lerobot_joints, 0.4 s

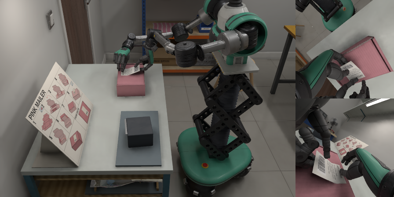R joints 46 19 -35 64 100 -53 -70, 611 -20 98, 20 54 -82, 31 76 58, 18, tips 15 32 124, 24 64 125, 6 65 125, -10 40 66, -22 39 60. L joints 84 18 -92 92 66 -77 -99, 519 -22 108, 80 -2 -60, 60 11 79, 13, tips 14 -34 125, 24 -63 126, 6 -63 125, -10 -42 57, -22 -41 53. Torso joints 306. Base. Camera 545 1388 901, -5 -81 -58, -100 6 0
{"right_j1.pos": 46.5, "right_j2.pos": 19.4, "right_j3.pos": -34.5, "right_j4.pos": 63.6, "right_j5.pos": 100.3, "right_j6.pos": -53.1, "right_j7.pos": -69.9, "right_grip.pos": 18, "right_thumb_x.pos": 15.1, "right_thumb_y.pos": 31.7, "right_thumb_z.pos": 124.3, "right_index_x.pos": 23.6, "right_index_y.pos": 64.4, "right_index_z.pos": 125.1, "right_middle_x.pos": 6.1, "right_middle_y.pos": 64.5, "right_middle_z.pos": 125.0, "right_ring_x.pos": -9.7, "right_ring_y.pos": 40.1, "right_ring_z.pos": 66.2, "right_little_x.pos": -21.6, "right_little_y.pos": 39.0, "right_little_z.pos": 59.6, "left_j1.pos": 84.4, "left_j2.pos": 18.3, "left_j3.pos": -91.9, "left_j4.pos": 92.3, "left_j5.pos": 66.2, "left_j6.pos": -77.0, "left_j7.pos": -99.5, "left_grip.pos": 14, "left_thumb_x.pos": 14.2, "left_thumb_y.pos": -34.4, "left_thumb_z.pos": 124.6, "left_index_x.pos": 24.4, "left_index_y.pos": -62.6, "left_index_z.pos": 126.1, "left_middle_x.pos": 5.8, "left_middle_y.pos": -63.1, "left_middle_z.pos": 125.2, "left_ring_x.pos": -9.9, "left_ring_y.pos": -42.3, "left_ring_z.pos": 57.3, "left_little_x.pos": -21.9, "left_little_y.pos": -40.6, "left_little_z.pos": 53.3, "t1.pos": 305.8, "forward.pos": 0.0, "left.pos": 0.0, "turn_left.pos": 0.0}

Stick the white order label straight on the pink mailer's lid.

{"right_j1.pos": 46.3, "right_j2.pos": 19.2, "right_j3.pos": -34.6, "right_j4.pos": 63.0, "right_j5.pos": 100.3, "right_j6.pos": -53.2, "right_j7.pos": -70.5, "right_grip.pos": 33, "right_thumb_x.pos": 14.1, "right_thumb_y.pos": 17.8, "right_thumb_z.pos": 126.2, "right_index_x.pos": 24.0, "right_index_y.pos": 64.5, "right_index_z.pos": 125.2, "right_middle_x.pos": 6.0, "right_middle_y.pos": 64.2, "right_middle_z.pos": 125.2, "right_ring_x.pos": -9.8, "right_ring_y.pos": 40.2, "right_ring_z.pos": 66.1, "right_little_x.pos": -21.3, "right_little_y.pos": 39.0, "right_little_z.pos": 59.0, "left_j1.pos": 84.6, "left_j2.pos": 19.1, "left_j3.pos": -91.8, "left_j4.pos": 94.6, "left_j5.pos": 66.2, "left_j6.pos": -77.8, "left_j7.pos": -98.2, "left_grip.pos": 17, "left_thumb_x.pos": 14.2, "left_thumb_y.pos": -33.6, "left_thumb_z.pos": 124.6, "left_index_x.pos": 23.3, "left_index_y.pos": -60.4, "left_index_z.pos": 125.7, "left_middle_x.pos": 6.6, "left_middle_y.pos": -66.4, "left_middle_z.pos": 125.1, "left_ring_x.pos": -9.9, "left_ring_y.pos": -40.6, "left_ring_z.pos": 64.9, "left_little_x.pos": -21.9, "left_little_y.pos": -39.9, "left_little_z.pos": 58.2, "t1.pos": 305.6, "forward.pos": 0.0, "left.pos": 0.0, "turn_left.pos": 0.0}
